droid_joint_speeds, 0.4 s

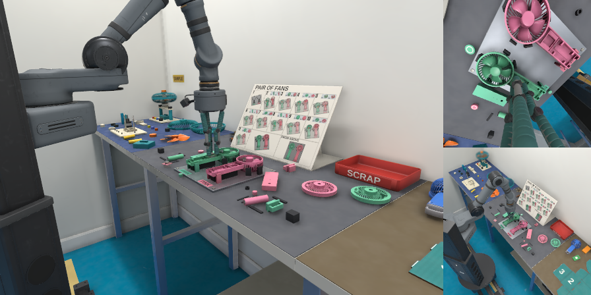R joints 36 4 36 128 -6 19 0, 414 -282 58, 0 0 -100, -69 -72 0, 15. Torso joints 777. Base. Camera -408 -688 319, 88 40 -26, 40 -91 -3

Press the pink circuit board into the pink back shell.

[0.00, 0.00, -0.03, 0.00, -0.01, 0.03, -0.01, 0.79, 0.000, 0.000, 0.000, 0.000]
